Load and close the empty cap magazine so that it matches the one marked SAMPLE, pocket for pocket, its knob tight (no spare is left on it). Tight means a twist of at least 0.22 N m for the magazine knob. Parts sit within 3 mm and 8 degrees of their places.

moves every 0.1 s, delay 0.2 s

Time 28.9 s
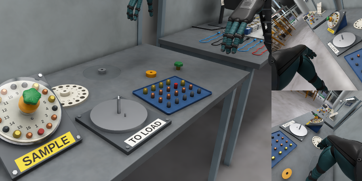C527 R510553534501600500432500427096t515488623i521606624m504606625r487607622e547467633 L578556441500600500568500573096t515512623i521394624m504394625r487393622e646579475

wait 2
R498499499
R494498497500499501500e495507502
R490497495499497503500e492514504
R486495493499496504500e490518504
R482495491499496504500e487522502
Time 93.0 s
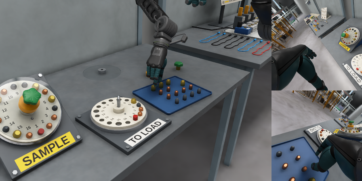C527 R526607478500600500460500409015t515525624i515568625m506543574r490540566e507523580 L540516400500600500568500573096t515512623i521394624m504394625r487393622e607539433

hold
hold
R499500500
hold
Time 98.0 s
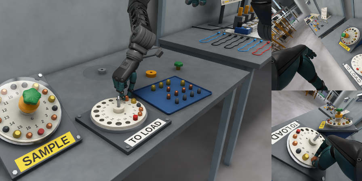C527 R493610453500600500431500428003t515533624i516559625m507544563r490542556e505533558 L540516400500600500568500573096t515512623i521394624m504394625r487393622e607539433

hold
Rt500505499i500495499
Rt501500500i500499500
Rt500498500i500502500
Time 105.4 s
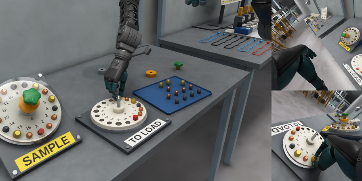C527 R486611454501600500449500414007t515531624i516561626m507545563r490543556e498526559 L540516400500600500568500573096t515512623i521394624m504394625r487393622e607539433

Rt499500500i500499500
Rt500498500i500502500
Rt500496500i500504500
Rt500494500i500508500m500500502r500499502
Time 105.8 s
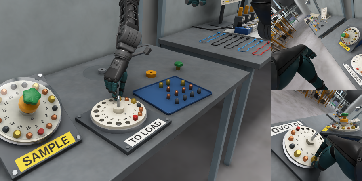C527 R486611454501600500449500414008t515530624i515561626m507545563r490543556e498526559 L540516400500600500568500573096t515512623i521394624m504394625r487393622e607539433

Ri499506500m500497504r500498506
Rt500499500m500498508r500498508
Rm499499507r500498506
R502494501m499500503r500499504
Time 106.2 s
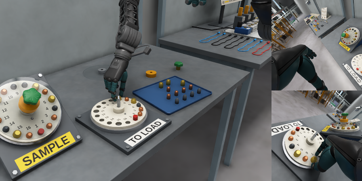C527 R486610454501600500449500414016t515525624i515568626m507544565r490542558e498526559 L540516400500600500568500573096t515512623i521394624m504394625r487393622e607539433

R505483501m500500502
R515479502500499500500m500500502r500500502
R530484505500497500500m500501503
R544492508500496500500
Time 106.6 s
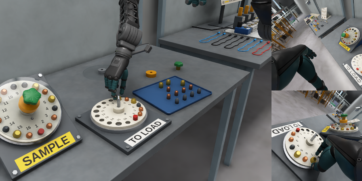C527 R487607454501600500449500414015t515525624i515569626m506542571r490540565e498525561 L540516400500600500568500573096t515512623i521394624m504394625r487393622e607539433

R551496508500495500500e508505508
R552498508500495500500m500501501e509507506
R551499508500495500500e511508505
R551500508500495500500
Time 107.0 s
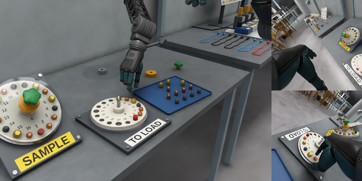C527 R503602457500600500453500412016t515525624i515569626m506543573r490540566e500525565 L540516400500600500568500573096t515512623i521394624m504394625r487393622e607539434

R552499508500495500500
R550500508500495500500
R549502508500496499500
R541507507501496499500
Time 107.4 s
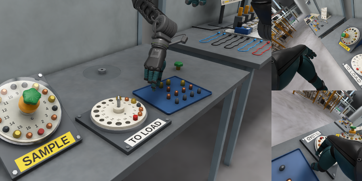C527 R524602460500600499460499408016t515525624i515569626m506544574r490540566e505530567 L540516400500600500568500573096t515512623i521394624m504394625r487393622e607539434

R531515505501496500500
R517520503500497500500e508508497
R507522501e505505497
R501516500e503503497
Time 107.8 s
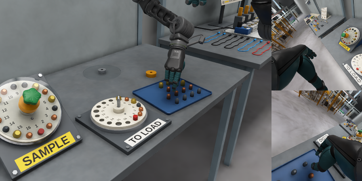C527 R542605463501600500465500406016t515525624i515569626m506544574r490540566e512535567 L540516400500600500568500573096t515512623i521394624m504394625r487393622e608539434

hold
hold
R499500500
hold
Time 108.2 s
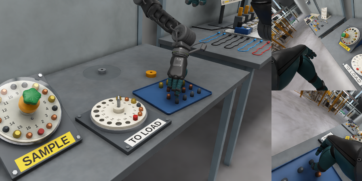C527 R544611463501600500466500406016t515525624i515569626m506544574r490540566e514536566 L540516400500600500568500573096t515512623i521394624m504394625r487393622e607539433

R499505500
R498512500500500501500
R498516500
R499515500
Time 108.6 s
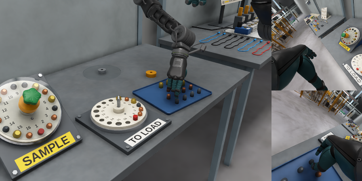C527 R543613463501600500466500406016t515525624i515569626m506544574r490540566e514536566 L540516400500600500568500573096t515512623i521394624m504394625r487393622e607539433

R500510500
R500505501
hold
hold
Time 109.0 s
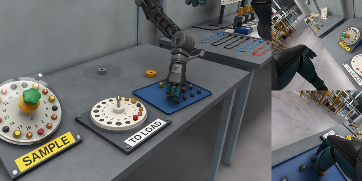C527 R543618463500600500466500406016t515525624i515569626m506544574r490540566e516538565 L540516400500600500568500573096t515512623i521394624m504394625r487393622e607539433

hold
Rt500505500i500493500
hold
Rt500505500i501493500
Rt500504500i501493500
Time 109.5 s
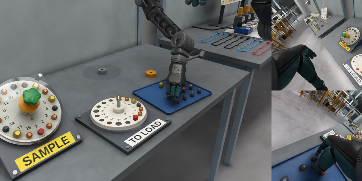C527 R543618464500600500466500406012t515528624i515566626m506544574r490540566e516538565 L540516400500600500568500573096t515512623i521394624m504394625r487393622e607539433

Rt500504500i501493500
Rt500504500i501493500
Rt500503499i500495498
Rt501508497i501492496m500500498r500500498
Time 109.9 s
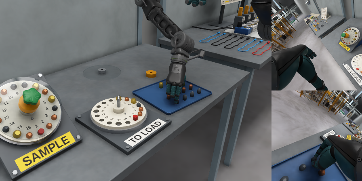C527 R543618463500600500466500406005t515531625i516559627m506544574r490540566e516538565 L540516400500600500568500573096t515512623i521394624m504394625r487393622e607539433

Rt501512496i502488495m500500497r500500497
Rt501513496m500500497
R500493499m500500497r500500497
R500481499m500500497r500500497
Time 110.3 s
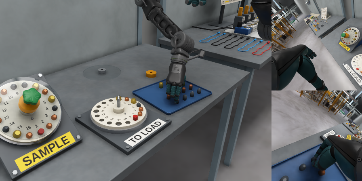C527 R543618464500600500466500406004t515532624i516558625m506544572r490540564e516538565 L540516400500600500568500573096t515512623i521394624m504394625r487393622e607539433

R495470499500499500500m500500497
R485465498500497500500t502511497m500500497r500501497
R472470495500496500500
R459482492500496500500m500500497r500501497e471479498
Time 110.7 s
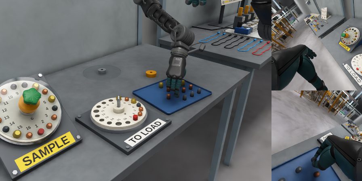C527 R542609463500600500467500406003t515532624i516558626m506544568r490540561e514536567 L540516400500600500568500573096t515512623i521394624m504394625r487393622e607539433

R451492491500496500500
R448496491500496500500m500500497r500501498
R449497491500496500500
R449498491500496500500
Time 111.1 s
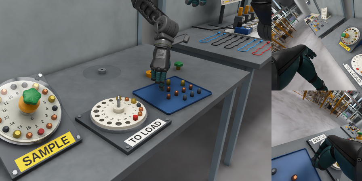C527 R524603460500600499473499404004t515532624i516558626m507544565r490541557e503528566 L540516400500600500568500573096t515512623i521394624m504394625r487393622e607539433

R448498491500496499500m500501498r500501499
R448497491500496500500
R450498491500497500500
R452499491500497500500
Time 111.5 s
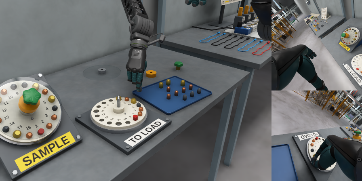C527 R502602456501600500479500402004t515532624i516558626m507545563r490543556e494520564 L540516400500600500568500573096t515512623i521394624m504394625r487393622e607539433

R457502493500497500500
R464507494500497500500
R476513496500497500500e494496485
R489517498e498501488
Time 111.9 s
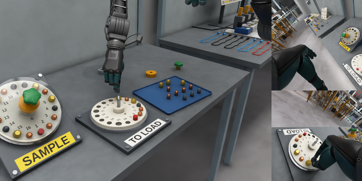C527 R483602453500600500484500401004t515532624i516558626m507545562r490543556e488514559 L539516400500600500568500573096t515512623i521394624m504394625r487393622e607539433

R497515500
hold
R501502500
hold
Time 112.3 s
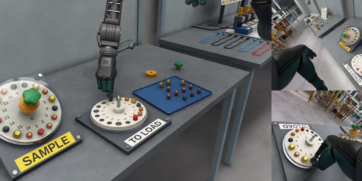C527 R479608452500600500486500401004t515532624i516558626m507545562r490543556e487514554 L540516400500600500568500573096t515512623i521394624m504394625r487393622e607539433

R500500500
R500501500
R499502499
R499503499
R499504499
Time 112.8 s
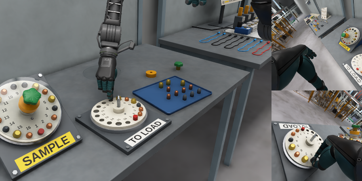C527 R479608452500600500486500401004t515532624i516558626m507545562r490543556e487514554 L540516400500600500568500573096t515512623i521394624m504394625r487393622e607539433

R500504500
R500504500
R500503500
hold
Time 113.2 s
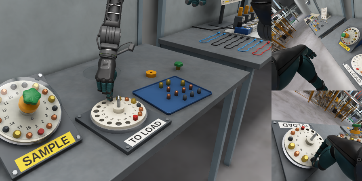C527 R478610452500600500486500401004t515532624i516558626m507545562r490543556e488515553 L540516400500600500568500573096t515512623i521394624m504394625r487393622e607539433

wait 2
Rt501506498i501495498
Rt501500500i500499500
Rt500498500i500502500
Rt500496500i500504500
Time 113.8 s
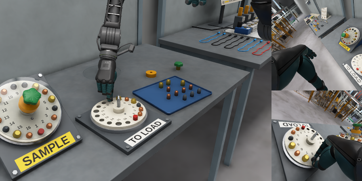C527 R478611452500600500486500401004t515532624i516558626m507545562r490543556e488515553 L540516400500600500568500573096t515512623i521394624m504394625r487393622e607539433

Rt500493500i499509499m500500502r500499502
Rt500495500m500497504r500498506
Rt500498500i499505500m500499505r500497507
Rt500501500m500499508r500498506
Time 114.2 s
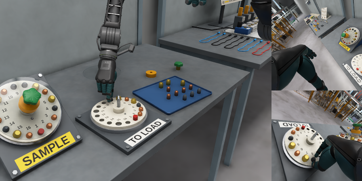C527 R478611452500600500486500401011t515528624i516562625m507545563r490543556e488515553 L540516400500600500568500573096t515512623i521394624m504394625r487393622e607539433

R502494501r500500504
R505483502m500500505r500500503
R514479504500504500500
R527485507500511500500m499500502r500500501
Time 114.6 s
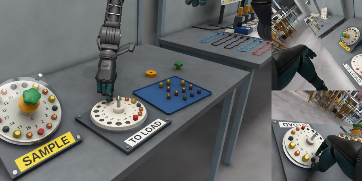C527 R479610452500600500486500401014t515526624i515568625m507543571r490540564e488515554 L540516400500600500568500573096t515512623i521394624m504394625r487393622e607539433

R538493509500517499500
R541497510500518500500
R540498509500518500500
R540499509500518500500
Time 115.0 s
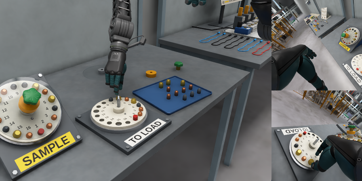C527 R489603455501600500472500404014t515526624i515568625m506543574r490540566e491518561 L540516400500600500568500573096t515512623i521394624m504394625r487393622e607539433

R541499510500519500500e522520506
R541499510500518500500
R540499510500518500500
R541500510500518500500
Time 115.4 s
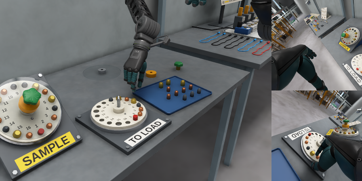C527 R506603459501600500448500415014t515526624i515568625m506543574r490540566e501526566 L540516400500600500568500573096t515512623i521394624m504394625r487393622e607539433

R541500510500518501500
R541499510501518501500
R541499510501518500500e531520494
R541499510500518500500
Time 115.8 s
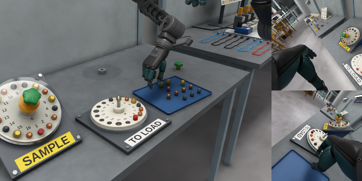C527 R523602463501600499427500432014t515526624i515568625m506543574r490540566e513535566 L540516400500600500568500573096t515512623i521394624m504394625r487393622e607539433

R540501510500518500500
R541502510501518500500
R537507509501517500500
R529515507500516500500
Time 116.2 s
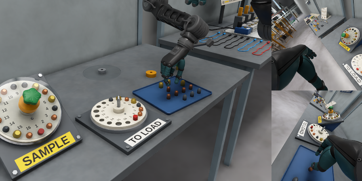C527 R540602467500600499411500453014t515526624i515568625m506543574r490540566e527544564 L540516400500600500568500573096t515512623i521394624m504394625r487393622e607539433

R518521505500512500500e522507492
R508522502500507500500e511504493
R500516500500503500500
R499508500500501500500
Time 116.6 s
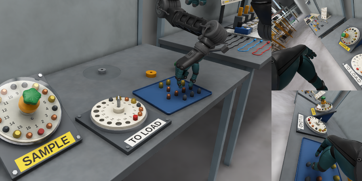C527 R552607471501600500403501475014t515526624i515568625m506543574r490540566e541548561 L540516400500600500568500573096t515512623i521394624m504394625r487393622e607539433

hold
hold
hold
R499508500
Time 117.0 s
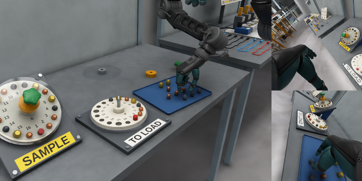C527 R553612471500600500403500477014t515526624i515568625m506543574r490540566e542549560 L540516400500600500568500573096t515512623i521394624m504394625r487393622e607539433

R499516501
R499517501
R499512500
R500507500
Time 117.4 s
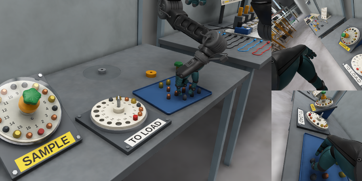C527 R552616471500600500403500477014t515526624i515568625m506543574r490540566e542549560 L540516400500600500568500573096t515512623i521394624m504394625r487393622e607539433

R500502500
hold
hold
Rt500505500i500495500
hold
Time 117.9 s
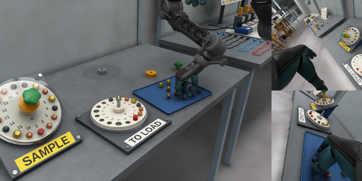C527 R552618471500600500403500477014t515526624i515568625m506543574r490540566e543549560 L540516400500600500568500573096t515512623i521394624m504394625r487393622e607539433

Ri500494500
Rt500504500i501494500
Rt500504500i501494500
Rt500504500i501494500
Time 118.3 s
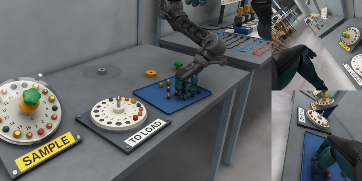C527 R552618471500600500403500477007t515531624i515562626m506543574r490540566e543549560 L540516400500600500568500573096t515512623i521394624m504394625r487393622e607539433

Rt500502499i500496499
Rt501507498i501492497m500500498r500500498
Rt501511496i502489495m501500497r500500497
Rt501512496
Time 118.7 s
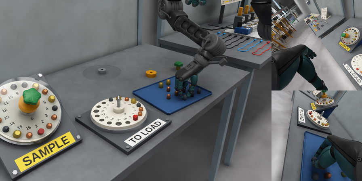C527 R552618471500600500403500477004t515532625i516559626m506543574r490540566e543549560 L540516400500600500568500573096t515512623i521394624m504394625r487393622e607539433

R500498500t501513496i502489496m500500497r500500497
R500487500m500500497r500500497
R498474499501501500500m500500497
R488466496500503500500m500500497r500501497e492499500
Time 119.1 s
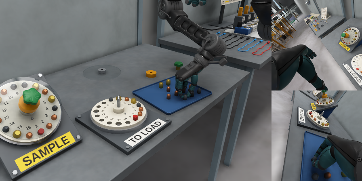C527 R552617471500600500403500477003t515533624i516559625m506543570r490540562e543549560 L540516400500600500568500573096t515512623i521394624m504394625r487393622e607539433

R476466492500505500500e488499496
R461477488500507500500m500500497r500501497e486499493
R452489486500507500500e485498490
R448496485500507501500m500500497r500501498e483498489
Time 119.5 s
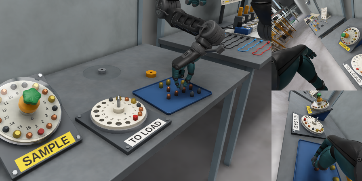C527 R545604469501600500402501482003t515533624i516559625m506544567r490541558e540549560 L540516400500600500568500573096t515512623i521394624m504394625r487393622e607539433

R447497485500507501500
R447498484500507500500
R447498484500507500500t502511497m500501499r500501499
R447498485500507500500
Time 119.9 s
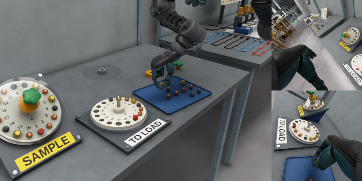C527 R523602463500600500400500493003t515533624i516559625m507544564r490542556e533548555 L540516400500600500568500573096t515512623i521394624m504394625r487393622e607539433

R447497485500507500500e482496481
R447497485500507500500e482495479
R447497485500507501500e483494478
R449499485500507501500
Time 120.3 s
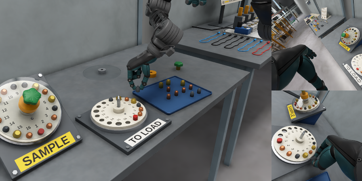C527 R501602456501600500400501503004t516533624i516559625m507545563r490543555e527547548 L540516400500600500568500573096t515512623i521394624m504394625r487393622e607539433

R451500485499507500500
R458504487499506500500
R467509490500505500500
R481515495
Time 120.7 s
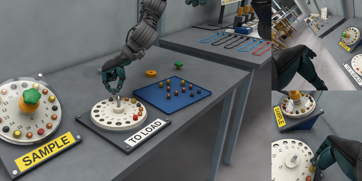C527 R480602450501600500401501513004t516533624i516559625m507545563r490543555e521544538 L540516400500600500568500573096t515512623i521394624m504394625r487393622e607539433

R493518498500501501500
R499513501
hold
hold
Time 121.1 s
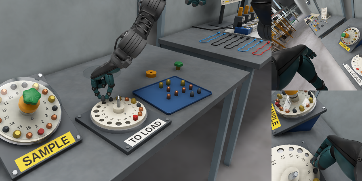C527 R473608448501600501401500517004t516533624i516559625m507545563r490543555e519543532 L540516400500600500568500573096t515512623i521394624m504394625r487393622e607539433

hold
R501501500
R501503501
R501504501
R501505501
